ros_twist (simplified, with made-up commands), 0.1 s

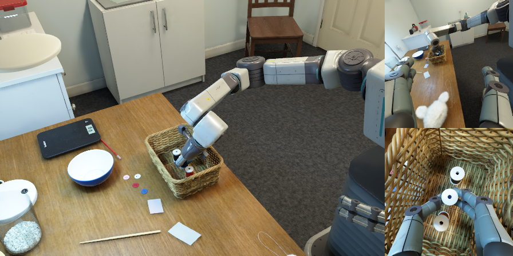R 641 -427 50, 18 -50 -85, -94 -34 1, 9, tips 0 -12 145, 12 13 146, -12 14 146. L 491 117 310, 0 -96 -26, -95 8 -29, 126, tips 0 75 145, 12 -74 147, -12 -74 147. Camera 985 351 847, -35 -71 -61, -88 47 -4

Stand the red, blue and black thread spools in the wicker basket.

right_twist: {linear: {x: -0.001, y: -0.001, z: -0.030}, angular: {x: 0.00, y: 0.00, z: 0.00}}
right_gripper: {position: 0.000}
right_thumb: {thumb_x: 0.000, thumb_y: 0.000, thumb_z: 0.000}
right_index: {index_x: 0.000, index_y: 0.000, index_z: 0.000}
right_middle: {middle_x: 0.000, middle_y: -0.015, middle_z: -0.006}
left_twist: {linear: {x: 0.000, y: 0.000, z: 0.000}, angular: {x: 0.00, y: 0.00, z: 0.00}}
left_gripper: {position: 0.126}
left_thumb: {thumb_x: 0.000, thumb_y: 0.000, thumb_z: 0.000}
left_index: {index_x: 0.000, index_y: 0.000, index_z: 0.000}
left_middle: {middle_x: 0.000, middle_y: 0.000, middle_z: 0.000}
